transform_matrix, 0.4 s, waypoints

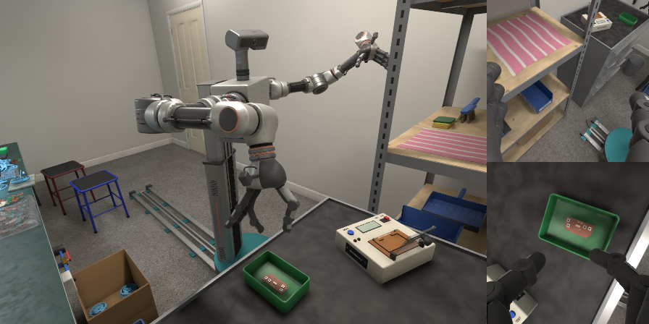R 374 -765 142, 21 -34 -92, -97 6 -24, 45, tips 0 -33 145, 23 100 131, 0 30 147, -23 100 131. L 635 233 402, 19 -85 -49, -97 -24 5, 126, tips 0 76 145, 23 -74 147, 0 -74 147, -23 -74 147. Base. Camera 495 -1228 500, -33 86 -39, 94 33 -7
right matrix: -0.139 -0.969 0.206 0.374 -0.940 0.064 -0.336 -0.765 0.312 -0.240 -0.919 0.142; gripper: 0.045; thumb: 0.000 -0.033 0.145; index: 0.023 0.100 0.131; middle: 0.000 0.030 0.147; ring: -0.023 0.100 0.131
left matrix: 0.155 -0.970 0.189 0.635 -0.462 -0.241 -0.854 0.233 0.873 0.045 -0.485 0.402; gripper: 0.126; thumb: 0.000 0.076 0.145; index: 0.023 -0.074 0.147; middle: 0.000 -0.074 0.147; ring: -0.023 -0.074 0.147
base: 0.000 0.000 0.000

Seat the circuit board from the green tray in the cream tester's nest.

right matrix: -0.428 -0.903 0.025 0.385 -0.903 0.426 -0.057 -0.801 0.041 -0.047 -0.998 0.088; gripper: 0.046; thumb: 0.000 -0.032 0.145; index: 0.023 0.104 0.127; middle: 0.000 0.031 0.146; ring: -0.023 0.104 0.127
